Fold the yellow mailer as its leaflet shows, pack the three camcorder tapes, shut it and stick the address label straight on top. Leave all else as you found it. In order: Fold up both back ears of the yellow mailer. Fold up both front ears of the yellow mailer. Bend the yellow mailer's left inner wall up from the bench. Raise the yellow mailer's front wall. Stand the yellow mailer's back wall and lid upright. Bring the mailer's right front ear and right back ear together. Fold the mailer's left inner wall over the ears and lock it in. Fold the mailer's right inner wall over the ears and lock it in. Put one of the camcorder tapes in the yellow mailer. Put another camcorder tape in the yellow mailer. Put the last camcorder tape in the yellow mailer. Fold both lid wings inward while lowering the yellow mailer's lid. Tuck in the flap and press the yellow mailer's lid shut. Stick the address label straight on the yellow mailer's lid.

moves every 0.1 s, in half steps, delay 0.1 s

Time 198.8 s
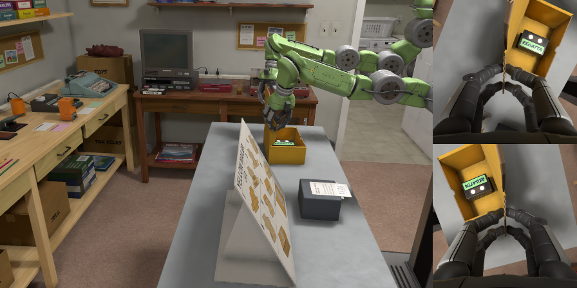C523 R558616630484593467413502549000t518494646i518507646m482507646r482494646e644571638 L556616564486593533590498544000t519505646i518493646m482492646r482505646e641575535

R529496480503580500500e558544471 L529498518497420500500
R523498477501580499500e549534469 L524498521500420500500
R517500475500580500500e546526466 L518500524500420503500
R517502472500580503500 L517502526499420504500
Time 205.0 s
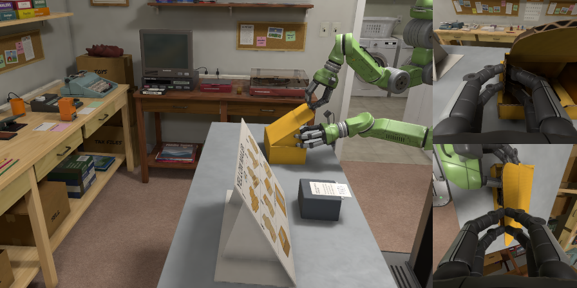C523 R596608597463593501407463503000t518494647i518507647m482506646r482493646e682588619 L580634572403525503503500600000t519505646i518493646m482492646r482505646e702610525

R499506499 Lt500501500i500499500m500499500r500501500
R500502500t500506497i500491496m500493497r500507497 L507498498t500501500i500499500m500499500r500501500
Ri500490496 L517496499t500502500i500499500m500499500r500501500
L528492498t500501499i500498499m500498499r500501499
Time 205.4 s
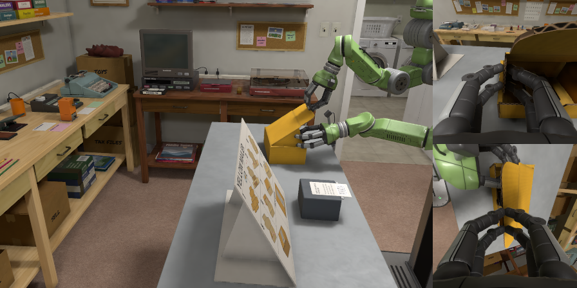C523 R595609596462593500407462503000t518495646i518506647m482506646r482494646e682588619 L582634572403526503503500600002t519509647i518491647m482490646r482508647e703609524

Rm500493497 L538486496t500505499i500494499m500495499r500506499
Rt500507498i500490496 L546486493t500510500i500491500m500491500r500511499
Rr500507497 L545484489497498500500t500503500i500497500m500497501r500505500
Rt500507497 L521480462480484495500t500505501i500495501m500494501r500507501
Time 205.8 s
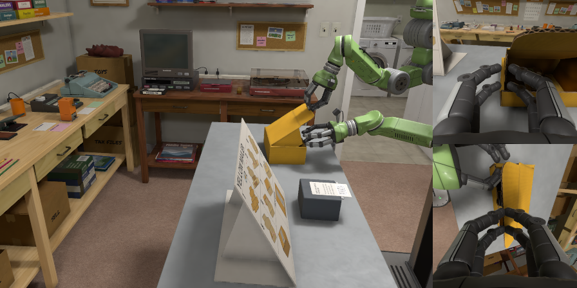C523 R595609596462593500407462503000t518495647i518506647m482506646r482494646e682588619 L590632570403526502502501600016t519516646i518484646m482484646r482515646e708608518

L494476435461468492500t500508500i500491500m500491500r500509500
Rt500507497 L480472423454460488500t500515500i500486500m500485500r500514500
L472476424457462488500t500518500i500482500m500482500r500517500
L440490441474476499500t500518500i500481500m500481500r500519500
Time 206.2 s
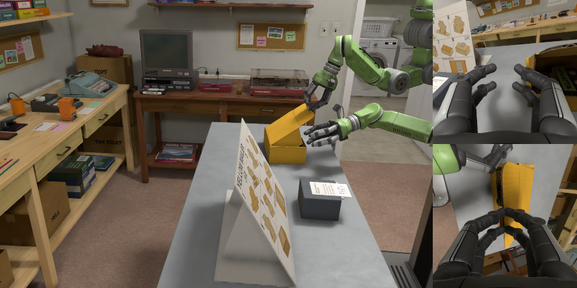C523 R595609596462593500407462503000t518495647i518506647m482506646r482494646e682588619 L586626553409528469478532592046t519532647i518470647m482468647r482530646e703608523

L407504460492492509500t500518500i500481500m500481500r500519500
L389514471501500514500t500513500i500485500r500515500
L387516474504504517500t500508500
L387516474504504517500
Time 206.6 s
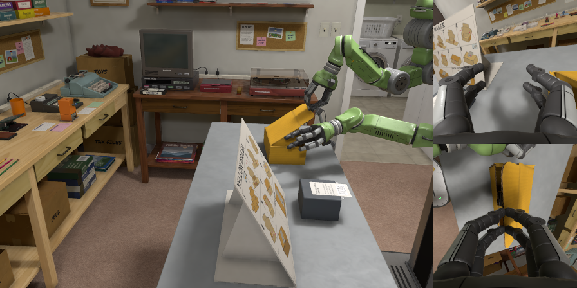C523 R595609596462593500407462503000t518495647i518506647m482506646r482494646e682588619 L565629547407520468475530592078t519547647i518454647m482453647r482546647e692611532

L392514476508508515500
L412502505525520509500
L437490535541534502500
L448482550551540497500
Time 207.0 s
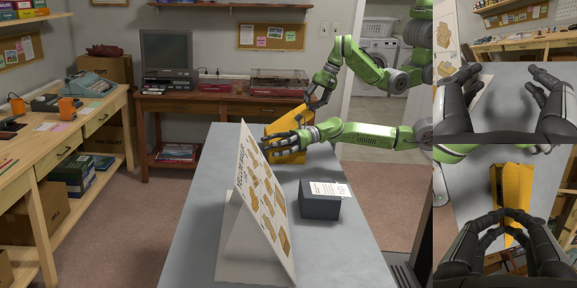C523 R595609596462593500407462503000t518495647i518506647m482506646r482494646e682588619 L546630549403518483486513598080t519548647i518452647m482452647r482548647e680612535

L452480551552540496500
L461480540542532495500
L470484527529522494500e466446499
Re494508497 L479490521522516493500e469452499
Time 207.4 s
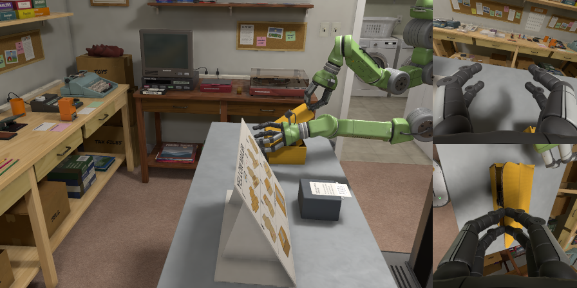C523 R595609596462593500407462503000t518495647i518506647m482506646r482494646e683588619 L537627559404523513509481598080t519548647i518452647m482452647r482548647e673602535

L480490520521514495500
L483494522521516492500
L500494543515526484500
L519498565507538477500
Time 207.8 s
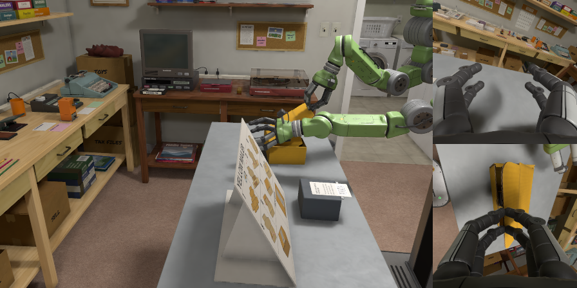C523 R595609596462593500407462503000t518495647i518506647m482506646r482494646e682589618 L535626564408528527518469593080t519548647i518452647m482452647r482548647e668598534

L528500573506544473500
L528500576506546473500
L528502576504544471500
L527504575504544471500
